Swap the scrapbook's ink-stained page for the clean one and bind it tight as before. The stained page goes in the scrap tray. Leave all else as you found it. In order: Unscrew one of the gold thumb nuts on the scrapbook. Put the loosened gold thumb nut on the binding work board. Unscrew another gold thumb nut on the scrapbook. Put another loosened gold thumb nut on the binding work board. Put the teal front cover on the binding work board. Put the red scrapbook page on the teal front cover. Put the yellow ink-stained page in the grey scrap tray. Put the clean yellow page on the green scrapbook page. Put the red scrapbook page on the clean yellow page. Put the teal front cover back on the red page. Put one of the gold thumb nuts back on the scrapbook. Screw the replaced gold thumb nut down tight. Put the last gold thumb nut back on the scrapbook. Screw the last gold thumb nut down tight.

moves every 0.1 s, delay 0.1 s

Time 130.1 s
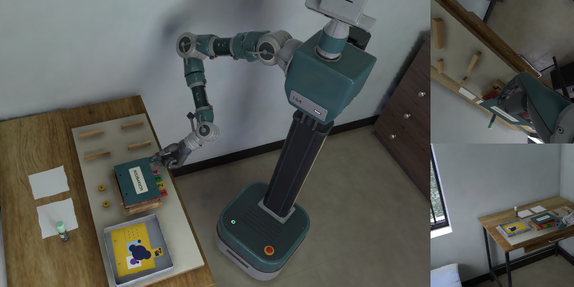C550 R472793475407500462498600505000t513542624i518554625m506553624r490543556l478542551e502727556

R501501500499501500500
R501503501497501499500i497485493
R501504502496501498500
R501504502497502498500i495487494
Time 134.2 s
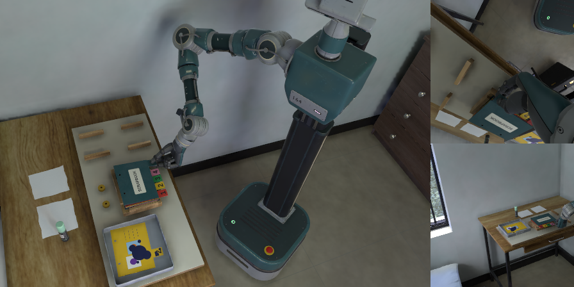C550 R471798475413536465533593512000t515543623i525555625m507555625r490543556l478542551e499719556

Rt504534480i495481491m498479487
R501500500501500499500
Ri496480490
Rt505533481i498477489
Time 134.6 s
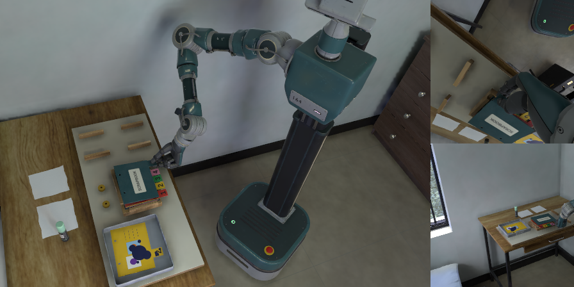C550 R471799475414538466535593514000t514544623i520556625m505555625r490543556l478542551e498719556

hold
hold
R501499500499500503500i496479489
R501499501497500507500
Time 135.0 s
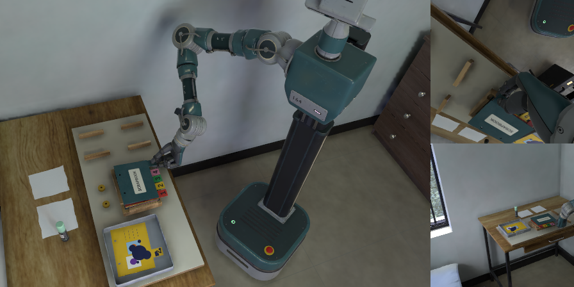C550 R471799475414538466535593514000t514544623i523555625m505555625r490543556l478542551e498719556

R502499501495500512500
R503498501494500515500
R503497500494500515500
R502496500495500514500i495481490
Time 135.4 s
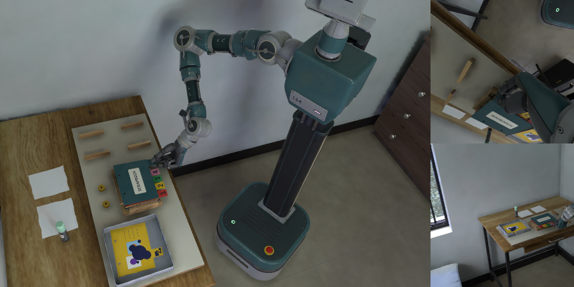C550 R471797475409519464518598507000t514543623i524554625m505555625r490543556l478542551e501724557

R501494500496500510500
R502494500497500507500
R501494500498500504500i495484492
R502496500499500503500
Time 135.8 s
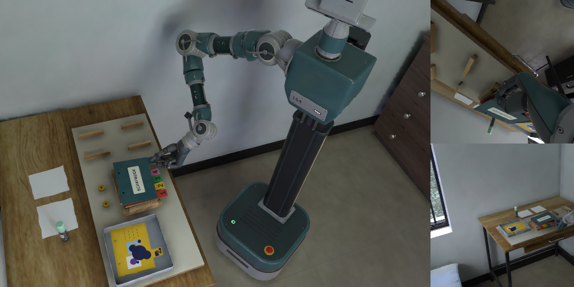C550 R471795475407504463504600501000t514542624i525553624m506555625r490543556l478542551e502726557

hold
hold
hold
R501498501
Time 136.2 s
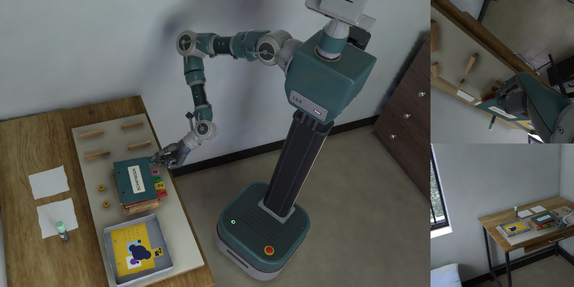C550 R471794475407503463503600501000t514542624i524553624m505555625r490543556l478542551e502726557

R501496501i496483492
R501496501
R501497500
R501498500i497481491
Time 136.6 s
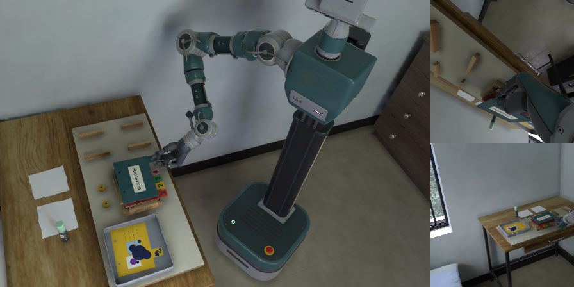C550 R471793476407503463503600501000t513542623i521554625m505555625r490543556l478542551e502725557

hold
hold
Rt506535480i496484492
hold
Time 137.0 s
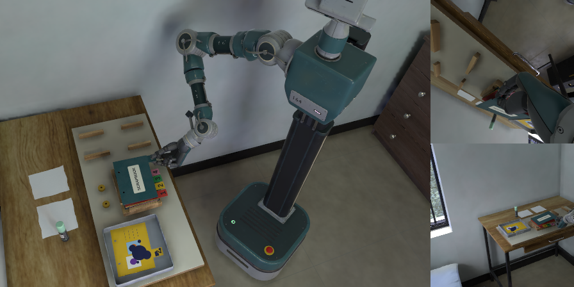C550 R471793476407503463503600501000t513542624i522553624m505554625r490543556l478542551e502725557

R502500500498500498500i497483491
R502501500496499496500t507536480i502480489m499481488
R502501500496499496500
R502500500496500497500i498483491
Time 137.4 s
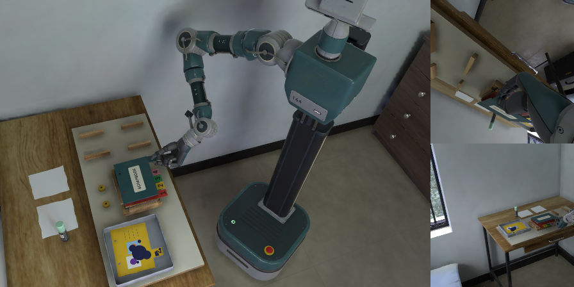C550 R472793476407505462506600498000t514541624i522552624m506553624r490543556l478542551e502724558

R501500500497500498500
R501500499
R501500499499500499500
R502500500499500498500
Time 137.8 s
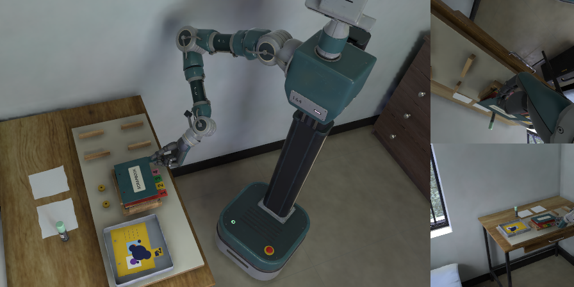C550 R472794476408506462509599494000t514541624i522552624m507553624r490543556l478542551e502722559

hold
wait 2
R501498500
R501496501
R501495501
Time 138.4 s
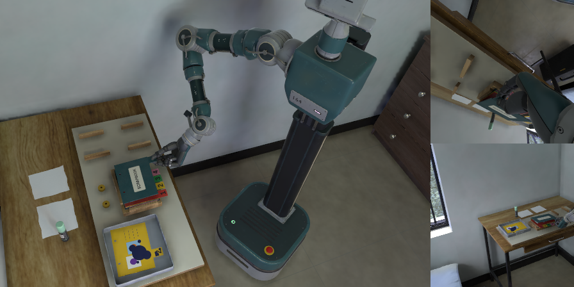C550 R472794476408508462511599493000t514541624i522552624m507553624r490543556l478542551e501721559

hold
hold
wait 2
R501497501t504537479i498484492
R501496501
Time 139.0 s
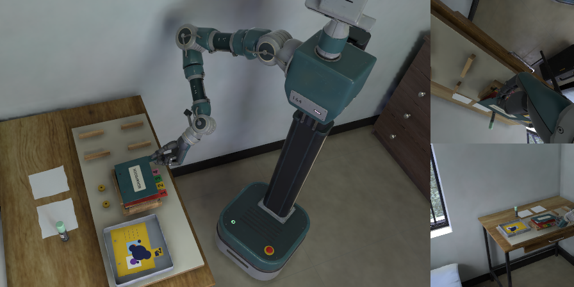C550 R472793476408508462511599494000t514541624i522553624m507553624r490543556l478542551e501721560

R501496501i499483491
Ri501480490
hold
Ri499483491
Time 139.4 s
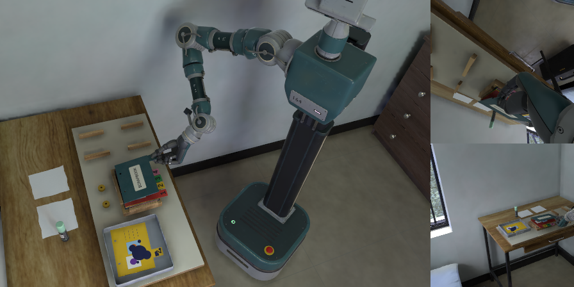C550 R472792476408508462511599494000t514541624i520553624m506553624r490543556l478542551e501720560

R502499500i498485492
hold
Ri497486493m498481488
Ri497487494
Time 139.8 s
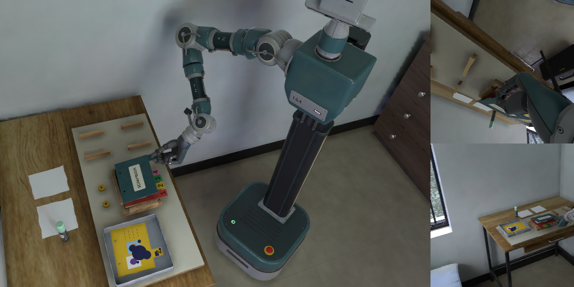C550 R472792476408508462511599494000t514541624i524552624m507553624r490543556l478542551e501720560

R501498500
R501497500
R501496501i496488495
R501497501
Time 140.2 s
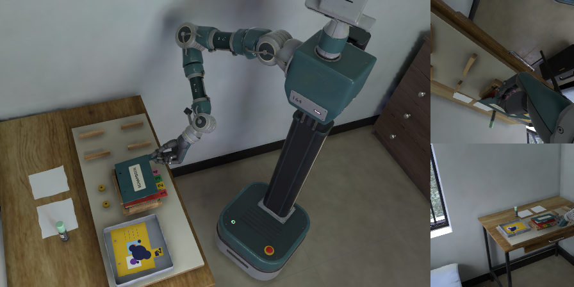C550 R472791476408508462511599494000t514541624i526552624m506553624r490543556l478542551e501719560

R501498501
hold
hold
hold
R501502499499500502500
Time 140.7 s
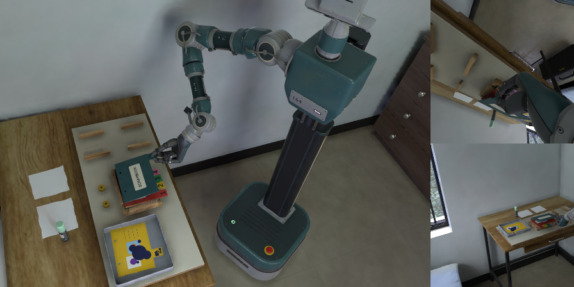C550 R472790477408508462511599494000t514541624i525552624m506553624r490543556l478542551e501719560

R502504499499500504500
R502505498499499505500
R502505498499499505500
R502506499499500505500
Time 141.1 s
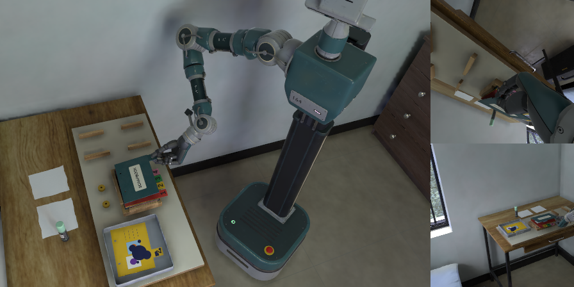C550 R472792476408503462506600493000t514541624i525552624m506553624r490543556l478542551e502721560

R502506498499500504500i495487494m499482489
R502505498499500504500
R501505498500500504500
R502506499500500504500t505537479i496485492
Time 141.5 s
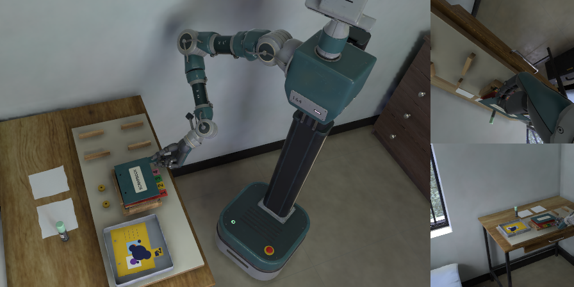C550 R472795475408496462500600491000t514541624i523553624m506553624r490543556l478542551e503727558

R501505500
R502505500500499500500i498482491
R501504500502499497500i502479489
R501502500505500492500i500480490
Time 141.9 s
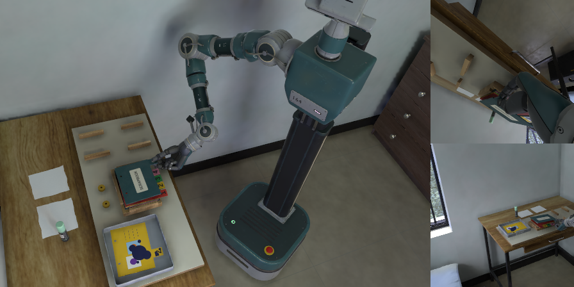C550 R472797475408495461498600492000t514541624i521553624m506553624r490543556l478542551e504728558

R500499500508500487500i497485493
R500499500509500484500
R500499501510500484500i496488494
R501498500509499485500i494489495
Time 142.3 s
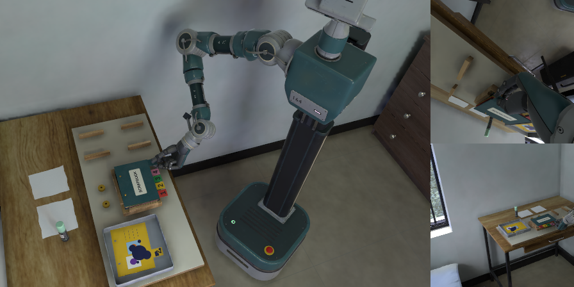C550 R472798475409517461517599503000t515541624i527552624m506554624r490543556l478542551e501722557

R500498500508499486500
R501499500506500490500i494485493m499481488
R501499500503500495500t504535480i495483492m499480487
R501500500502500497500i496482491
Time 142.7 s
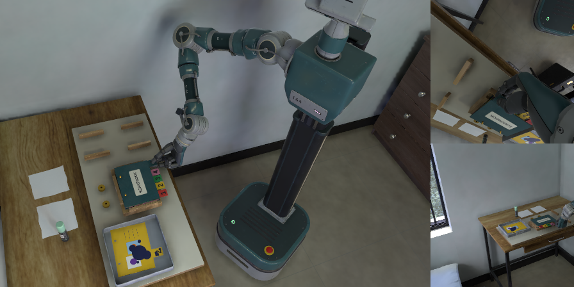C550 R472798475414535463533594512000t514543624i524555625m506555625r490543556l478542551e499719557

R501500500
R501500500501500499500
Ri498480490
Ri499479489
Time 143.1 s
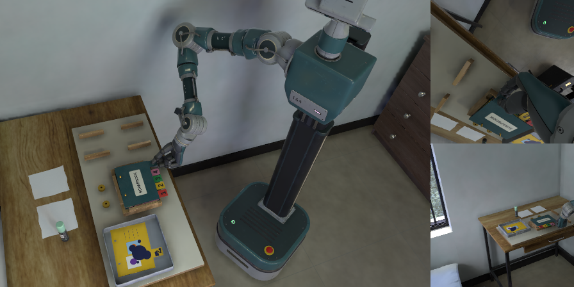C550 R472799475415538463535592514000t513543623i520555625m505555625r490543556l478542551e498719556

hold
Rt504527487i498485493m500484491
Rt501510496i498495498m500494497
Rt499500500i499501500m500501500
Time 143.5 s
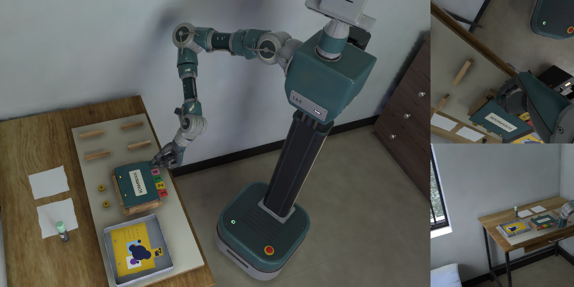C550 R472799475415538463535592514000t514542624i524555625m504555625r490543556l478542551e498719556

Rt499499500i499501500m501501500
Rt500499500i499502500m500502500
Rt500499499i499502499m500502499
Rt500494500i499506500m500505500r500499501l500499501
Rt501486500i500511501m500511500r500499502
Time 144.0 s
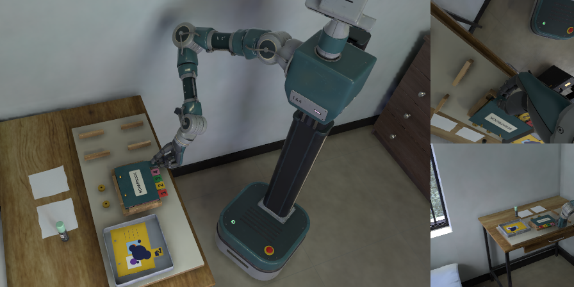C550 R472799475415538463536592514003t513540624i522557625m505557625r490543556l478542551e498719556

Rt502481500i501514501m501513500r500498506l501498505
Rt501488500i501509500m501509500r500499504l501499504
Rt501495500i501503499l501499506
Rm501504500r500498503
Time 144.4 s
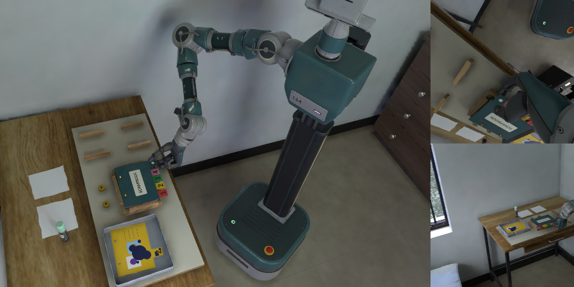C550 R472798475415538463536592514032t515523624i523571626m506568625r490541561l478540555e498719556

Ri501500500r500498503l500499504
Rm501504500r500499503l500500502
Rl500500501
Rr500501501
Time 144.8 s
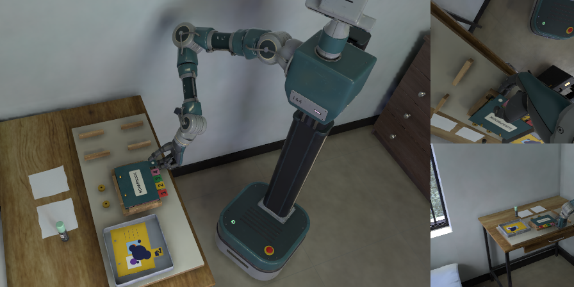C550 R472798475415539463536592514033t515523624i524571625m507570625r490539564l478539559e498718556

R503500501m500503501r500501501
R508501504r500501501
R515500507r500500501
R518492508499503499500
R518482506497507497500
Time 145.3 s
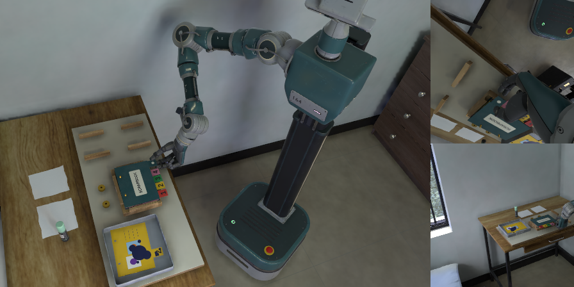C550 R476798477415539464536592514034t515523624i524571625m507572626r490540566l478539559e499717558

R512471500494513494500m500499500
R505467495491518492500
R494472489489521490500
R486483486489522489500
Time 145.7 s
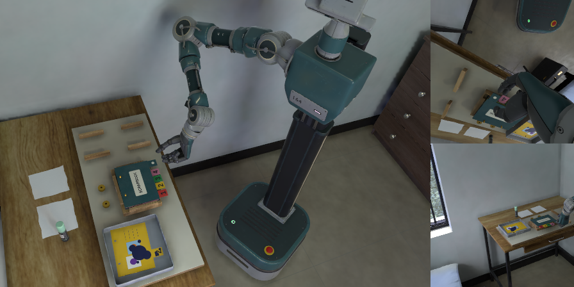C550 R479787477413544477546589496034t515523624i524571625m507572626r490540566l479539559e498713559

R480490485488523489500
R478494484488523489500
R477495484488523488500
R477494484488523488500
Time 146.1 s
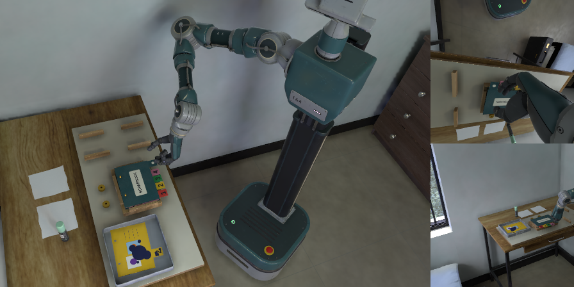C550 R470783471418557498554576464034t515523624i524571625m507572626r490540566l479539559e496715555

R477494485489523489500
R477495485489522489500
R477495486488522489500e497505490
R477495486488523489500e496504489
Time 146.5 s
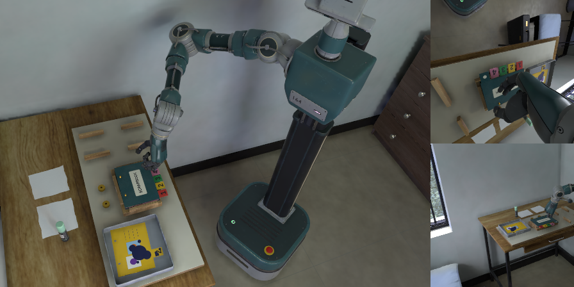C550 R460782465431571513549559435034t515523624i524571625m507572626r490540566l479539559e495718550

R477494486488523489500
R477495486488522489500
R476496487489522489500
R476497487489523489500
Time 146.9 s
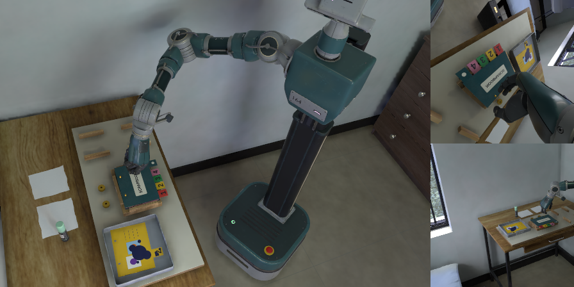C550 R451780459450585519531538413034t515523624i524571625m507572626r490540566l479539559e493721545

R477499487488523489500
R477502488488523489500
R477504490488523489500
R478508490488522489500
